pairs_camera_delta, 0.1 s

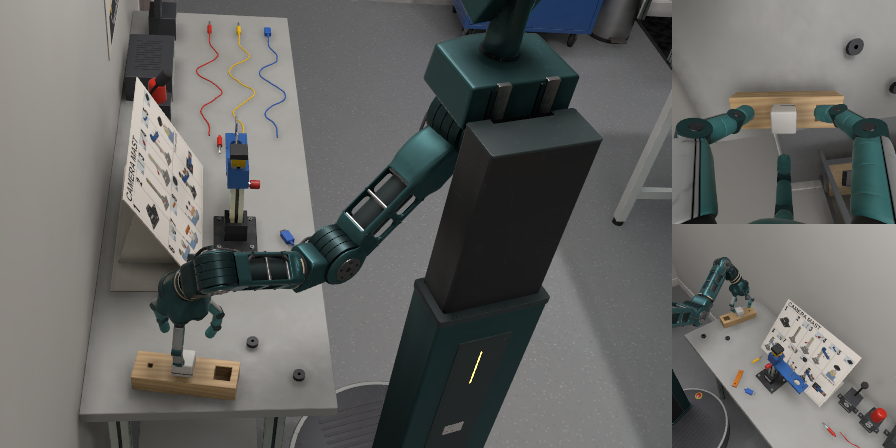R -283 215 1556, -11 72 68, 83 45 -34, 80, tips 0 -48 152, 42 24 152, -42 24 153. Base. Camera 1360, 12 -73 -68

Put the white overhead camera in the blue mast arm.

position x=-3 y=+8 z=+2 rotation rx=-0.1 ry=-0.5 rz=-0.4 grip=+1 thumb thumb_x=+0 thumb_y=-1 thumb_z=+0 index index_x=+0 index_y=+0 index_z=+0 middle middle_x=+0 middle_y=+0 middle_z=+0 | base forward=+0 left=+0 turn_left=+0.0
